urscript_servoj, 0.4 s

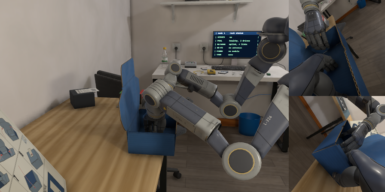R joints 21 33 -20 86 56 -94 -87, 530 -123 830, 37 12 -92, -7 99 10, 4, tips 15 46 123, 21 65 124, 4 66 125, -13 66 121, -27 74 110. L joints 18 42 -41 82 57 -88 -47, 502 35 817, 1 -1 -100, -20 98 -1, 74, tips 15 0 124, 21 -90 125, 4 -88 125, -12 -93 122, -28 -93 107. Torso joints 501. Base. Camera 391 929 1238, 17 -95 -27, -98 -17 -1
servoj([0.3711, 0.5801, -0.3513, 1.5070, 0.9710, -1.6402, -1.5161]) # right
rq_move(243) # right
set_thumb([0.015, 0.046, 0.123]) # right
set_index([0.021, 0.065, 0.124]) # right
set_middle([0.004, 0.066, 0.125]) # right
set_ring([-0.013, 0.066, 0.121]) # right
set_little([-0.027, 0.074, 0.110]) # right
servoj([0.3167, 0.7331, -0.7168, 1.4311, 0.9917, -1.5322, -0.8127]) # left
rq_move(58) # left
set_thumb([0.015, 0.000, 0.124]) # left
set_index([0.021, -0.090, 0.125]) # left
set_middle([0.004, -0.088, 0.125]) # left
set_ring([-0.012, -0.093, 0.122]) # left
set_little([-0.028, -0.093, 0.107]) # left
set_torso([0.501])
set_base([0.000, 0.000, 0.0000])

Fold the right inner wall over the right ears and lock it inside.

servoj([0.4099, 0.4455, -0.3304, 1.5580, 1.0088, -1.5159, -1.7304]) # right
rq_move(255) # right
set_thumb([0.016, 0.054, 0.119]) # right
set_index([0.021, 0.063, 0.123]) # right
set_middle([0.004, 0.065, 0.124]) # right
set_ring([-0.012, 0.063, 0.120]) # right
set_little([-0.028, 0.075, 0.110]) # right
servoj([0.3112, 0.7287, -0.7247, 1.4079, 0.9849, -1.5256, -0.8235]) # left
rq_move(62) # left
set_thumb([0.015, -0.003, 0.125]) # left
set_index([0.020, -0.090, 0.125]) # left
set_middle([0.004, -0.091, 0.125]) # left
set_ring([-0.012, -0.092, 0.121]) # left
set_little([-0.027, -0.093, 0.108]) # left
set_base([0.000, 0.000, 0.0001])
